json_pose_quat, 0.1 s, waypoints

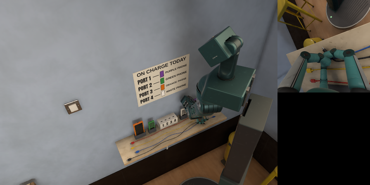R 195 -354 11, -41 -4 -91, 91 8 -41, 4, tips 0 11 121, 6 4 134, -11 6 138. Base. Camera -116 713 1285, 51 -57 -65, -81 -58 -12
{"arm": {"position": [0.195, -0.354, 0.011], "rotation": [0.140, -0.662, -0.720, 0.154], "gripper": 0.004, "thumb": [0.000, 0.011, 0.121], "index": [0.006, 0.004, 0.134], "middle": [-0.011, 0.006, 0.138]}, "base": [0.000, 0.000, 0.000]}

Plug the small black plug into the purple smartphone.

{"arm": {"position": [0.194, -0.353, 0.009], "rotation": [0.140, -0.659, -0.723, 0.154], "gripper": 0.023, "thumb": [0.000, -0.016, 0.136], "index": [0.019, 0.011, 0.137], "middle": [-0.019, 0.011, 0.137]}}
